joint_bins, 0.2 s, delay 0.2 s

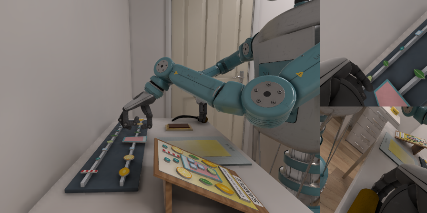R joints 1 80 -19 128 96 -50 -55, 313 -273 24, 0 0 -100, 14 99 0, 56, tips 15 6 124, 21 77 126, 4 78 125. L joints 57 0 -45 76 8 -83 43, 616 20 55, 0 0 -100, -100 1 0, 18, tips 17 -23 106, 17 -70 108, 6 -44 74. Torso joints 266. Base. Camera 554 576 234, -3 -98 -17, -100 3 -1

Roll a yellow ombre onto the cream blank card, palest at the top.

127 138 133 134 136 131 131 167 128 127 128 128 130 128 128 130 128 142 118 106 103 139 140 145 49 128 128 128 128 128 128 128 128 128 128 128 128 128
